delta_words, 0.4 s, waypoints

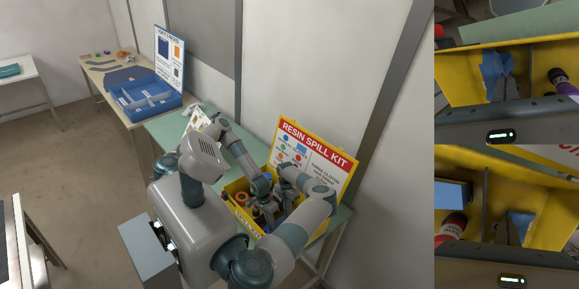R 321 1181 876, 10 94 -31, 55 -32 -77, 4. L 227 1180 811, 24 95 -21, -55 31 78, 4. Base. Camera 2094, -2 63 78, 100 4 0

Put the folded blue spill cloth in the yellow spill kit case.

R right 1 down 5 tipaway 0 open 2 L down 4 tipaway 0 open 2
